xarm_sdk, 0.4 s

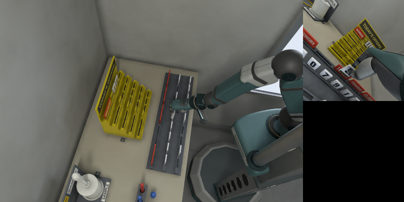R 280 435 139, 17 13 -98, 36 92 18, 0, tips 15 38 124, 16 54 125, 7 44 64. Base. Camera -200 691 1245, 45 -13 -88, -22 -98 3
arm.set_servo_cartesian([279.7, 435.3, 138.6, 169.4, 6.1, 157.5])
arm.set_gripper_position(0)
arm.move_thumb(14.7, 37.6, 124.0)
arm.move_index(16.3, 53.6, 125.3)
arm.move_middle(6.7, 43.6, 64.2)
base.move(0.0, 0.0, 0.0)

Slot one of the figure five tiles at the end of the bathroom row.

arm.set_servo_cartesian([360.0, 498.1, 169.8, 162.3, 7.8, 153.6])
arm.move_thumb(16.2, 47.7, 120.8)
arm.move_index(18.4, 43.3, 121.3)
arm.move_middle(6.7, 44.6, 62.4)
